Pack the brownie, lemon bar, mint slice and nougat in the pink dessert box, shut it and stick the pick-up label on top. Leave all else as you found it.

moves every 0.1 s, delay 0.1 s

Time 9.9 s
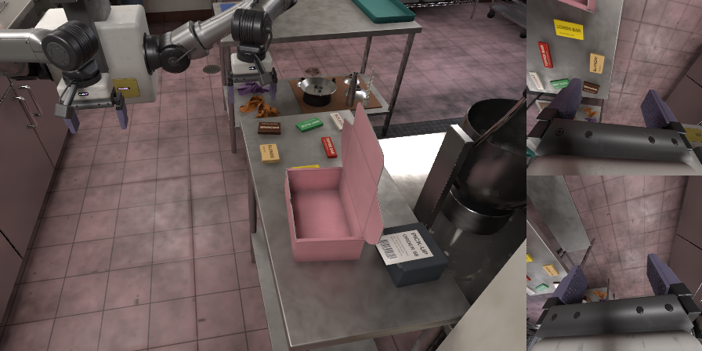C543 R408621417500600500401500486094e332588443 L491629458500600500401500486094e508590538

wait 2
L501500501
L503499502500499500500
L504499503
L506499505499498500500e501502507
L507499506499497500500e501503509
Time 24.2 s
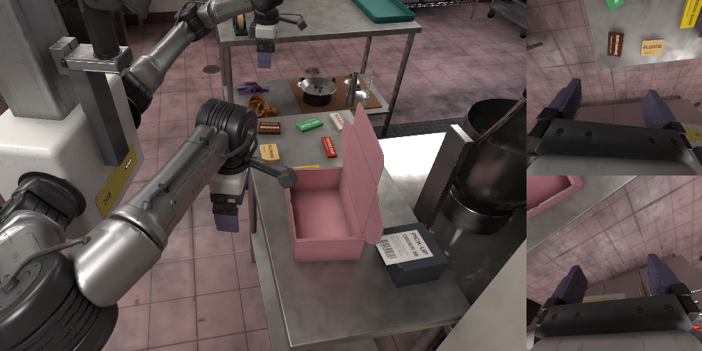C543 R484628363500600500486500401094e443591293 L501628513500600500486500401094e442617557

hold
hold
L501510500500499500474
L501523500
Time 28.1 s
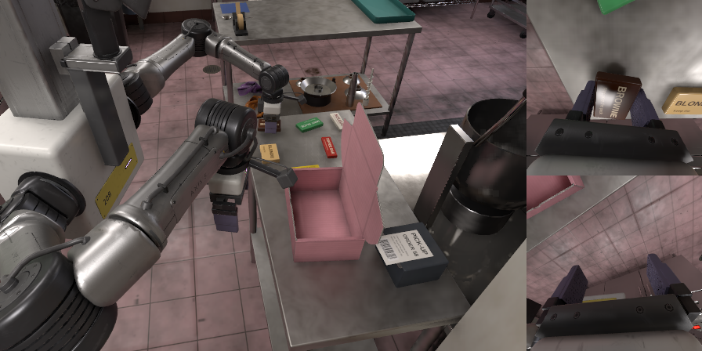C543 R484629363500600500486500401094e443591293 L505687511496600500495500400055e441631559

L502454493500503500500
L504459485500505500500e511485494
L508468472500510500500
L512477461500514500500
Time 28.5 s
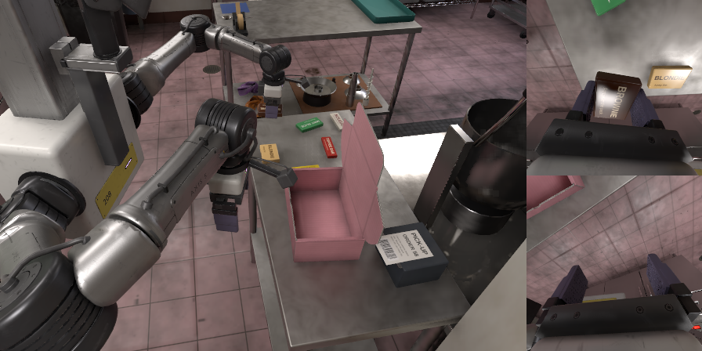C543 R484629363500600500486500401094e443591293 L507670506497600500487500401055e445625557

L514486449500519500500
L516492442500521500500
L517495438500522500500e546481465
L517495438500522500500e545480460
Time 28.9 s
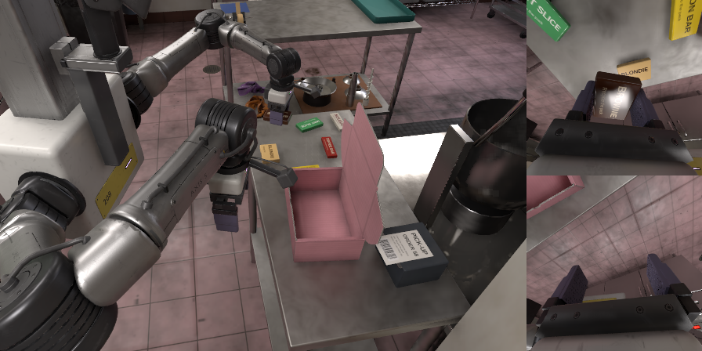C543 R484629363500600500486500401094e443591293 L513665483497600502460500408055e463618545

L517494438500523500500
L517495438499523500500
L517497438499522500500
L517498438499522500500e534492450
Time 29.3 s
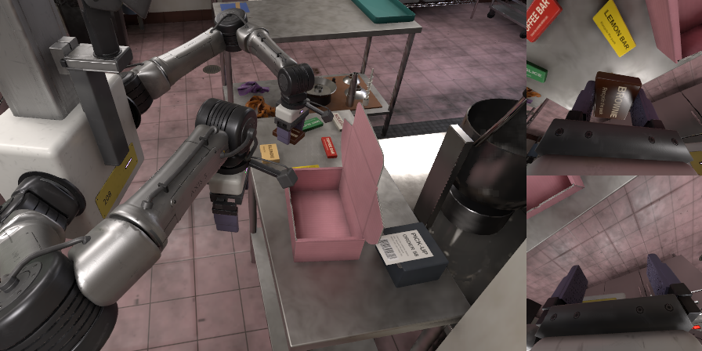C543 R484629363500600500486500401094e443591293 L520663457497600502433500426055e479613527

L516500439500523500500
L517501439500523499500
L517502438500522499500
L517503438500522500500e522502441
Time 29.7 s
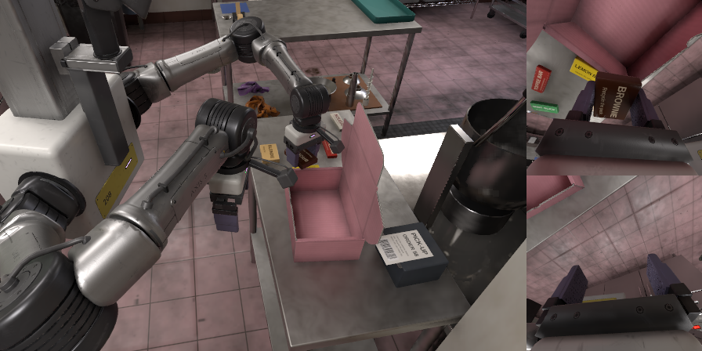C543 R484629363500600500486500401094e443591293 L526664432498600503413500451055e491613504

L517503438500523500500e518503439
L517503439499522499500e514505439
L516503442499521499500e510509441
L515503448500519500500e505509445
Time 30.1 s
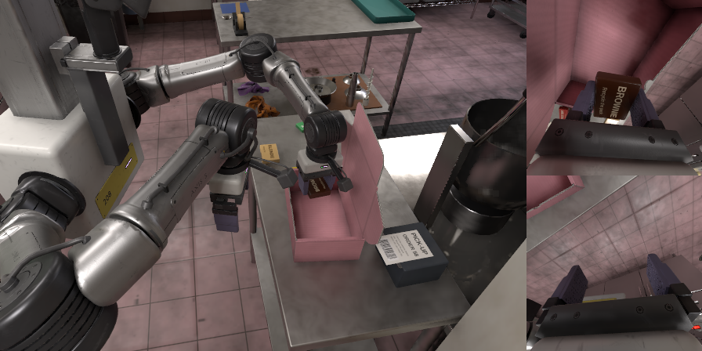C543 R484629363500600500486500401094e443591293 L532665406499600503402500481055e497615478

L511502462500514500500e502506458
L508501477500509499500
L505500491
L502500498
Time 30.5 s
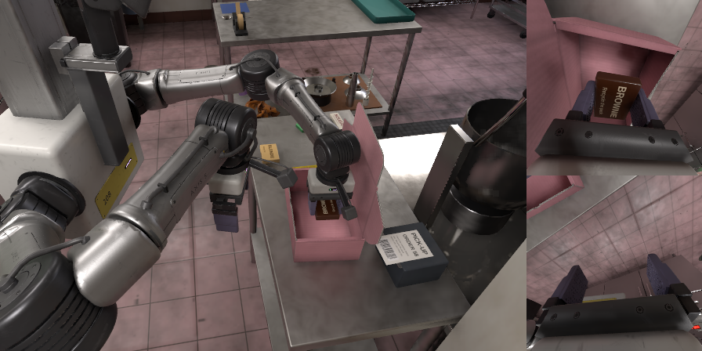C543 R484629363500600500486500401094e443591293 L536666395500600504400500496055e498617465

hold
hold
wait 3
L501499501
hold
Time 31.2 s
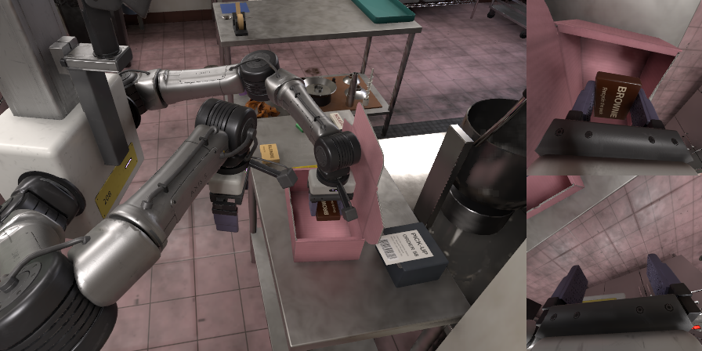C543 R484629363500600500486500401094e443591293 L536666395500600504400500495055e498617466

hold
hold
L500508500
L500518500
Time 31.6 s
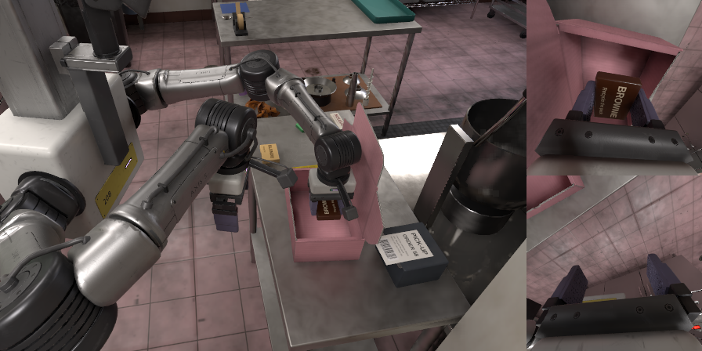C543 R484629363500600500486500401094e443591293 L536666395500600503400500495055e498617466

L499532500
L499541500
L500543500e502521500
L500538500e502518497
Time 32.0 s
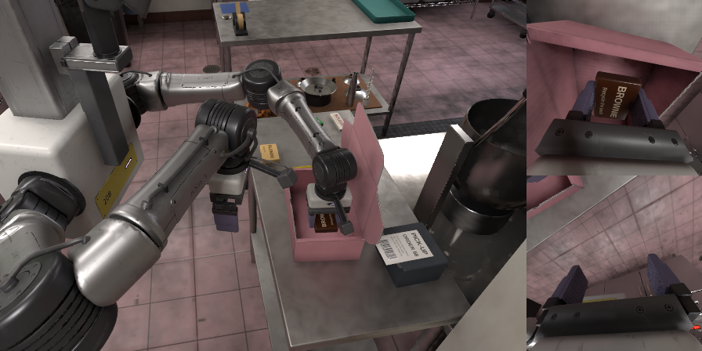C543 R484629363500600500486500401094e443591293 L536682395500600504400500495055e499625466

L500529500e501513498
L500522500
L500515500
L501509500500500500512
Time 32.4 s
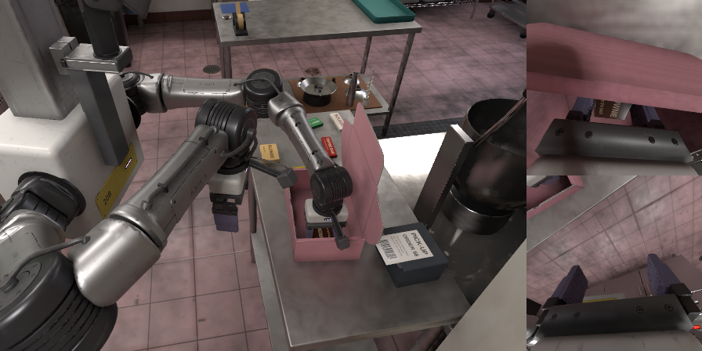C543 R484629363500600500486500401094e443591293 L536692395500600504400500495055e499630465

L501504500
hold
hold
hold
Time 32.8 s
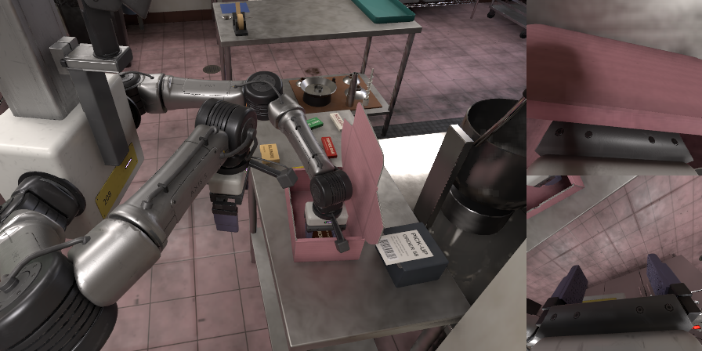C543 R484629363500600500486500401094e443591293 L536693395500600504400500495067e499631465

hold
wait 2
L500490500
L500478500
L500461500
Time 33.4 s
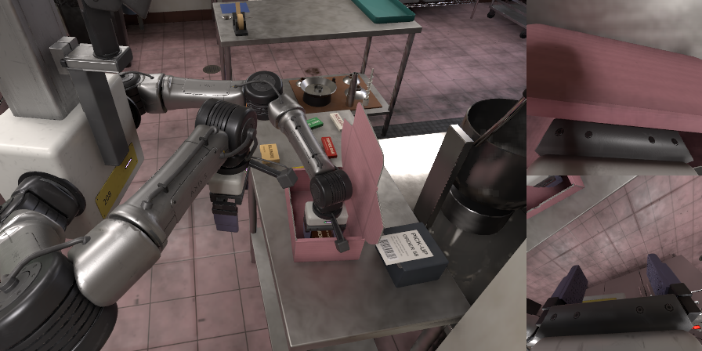C543 R484629363500600500486500401094e443591293 L536690395500600504400500495067e499629465

L500451501e497471503
L498446504500498500500
L496451510500495500491
L490465524500487500500
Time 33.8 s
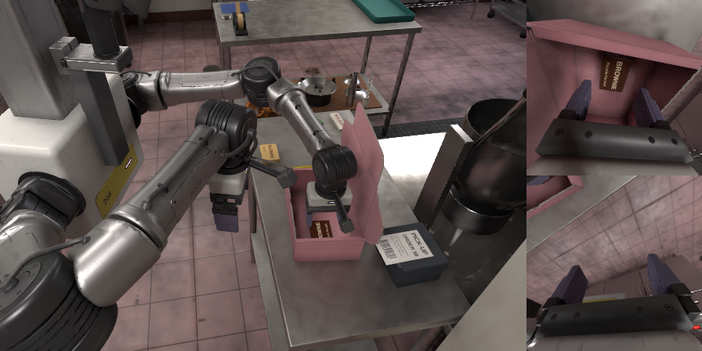C543 R484629363500600500486500401094e443591293 L535671396500600504400500494067e498617468

L484479539500479501500
L479491552500471501500e492485557
L476497559500467500500
L474501561500466500500
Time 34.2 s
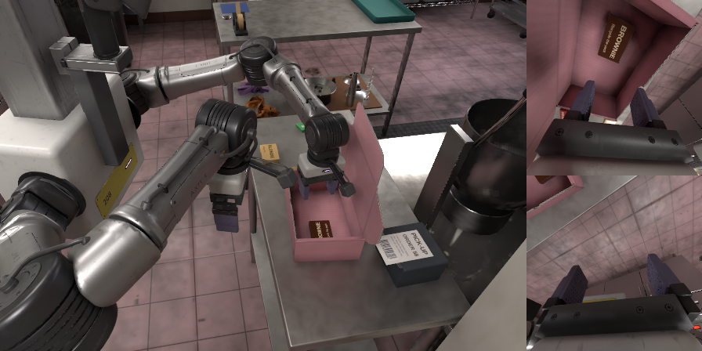C543 R484628363500600500486500401094e443591293 L529662413499600503407500462058e495611489

L474501561500466501500
L474501561500465501500e476496560
L478501560500465501500e472497558
L492502552500463501500e476499544
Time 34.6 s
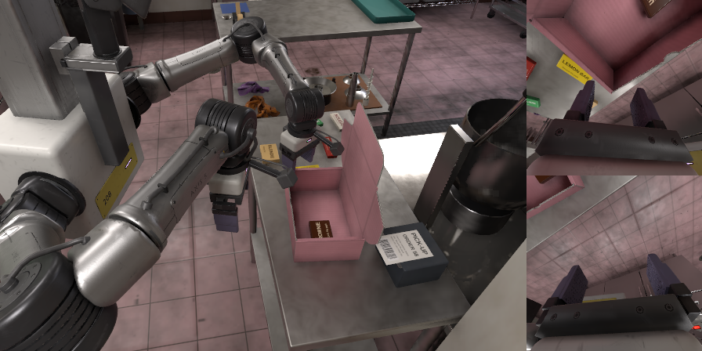C543 R484629363500600500486500401094e443591293 L519662438498600502436500423058e486610515

L509504541500461501500
L526514527500459500500
L534525518500459500500
L530529512501467500500
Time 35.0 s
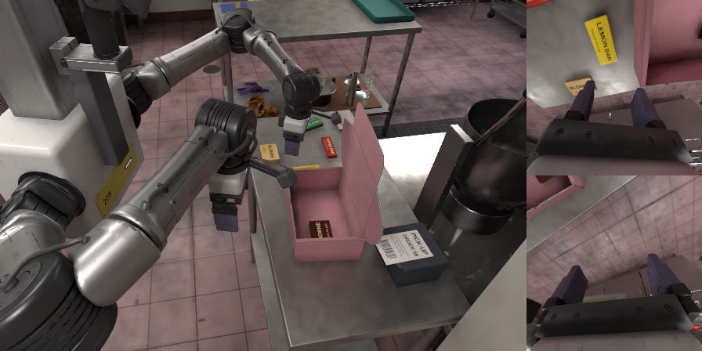C543 R484629363500600500486500401094e443591293 L524666453497600500486499401058e483613522

L520524508501477500500
L510514503500488500500
hold
hold
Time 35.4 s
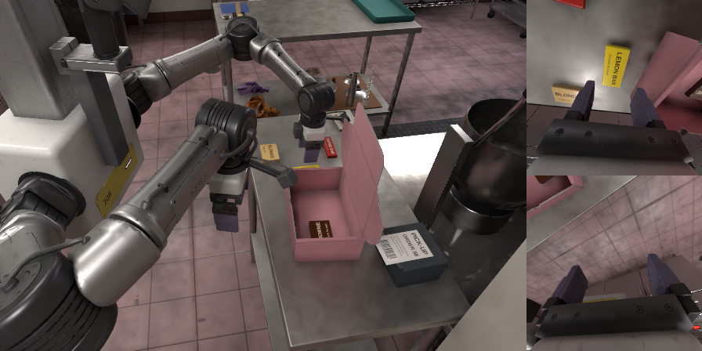C543 R484629363500600500486500401094e443591293 L531674456496600499515500401058e484616521

hold
hold
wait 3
L500508500e501501499
L500518500e502503498
